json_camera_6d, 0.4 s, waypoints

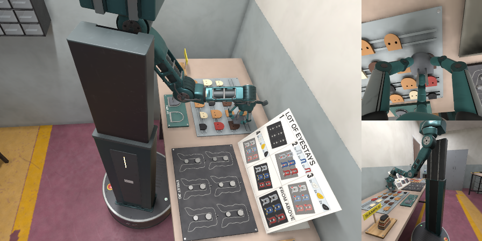R 295 -17 1205, -9 60 79, -53 65 -55, 43, tips 0 -29 152, 26 15 152, -26 15 152. Base. Camera 979, 10 -60 -80
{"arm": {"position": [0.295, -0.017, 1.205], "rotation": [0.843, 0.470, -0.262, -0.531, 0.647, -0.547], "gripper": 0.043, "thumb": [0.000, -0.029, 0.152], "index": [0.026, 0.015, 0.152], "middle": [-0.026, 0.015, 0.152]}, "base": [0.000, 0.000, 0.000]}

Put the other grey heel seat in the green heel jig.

{"arm": {"position": [0.143, -0.036, 1.197], "rotation": [0.842, 0.475, -0.256, -0.531, 0.644, -0.551], "gripper": 0.028, "thumb": [0.000, -0.020, 0.149], "index": [0.015, 0.009, 0.148], "middle": [-0.015, 0.009, 0.148]}, "base": [0.000, 0.000, 0.000]}
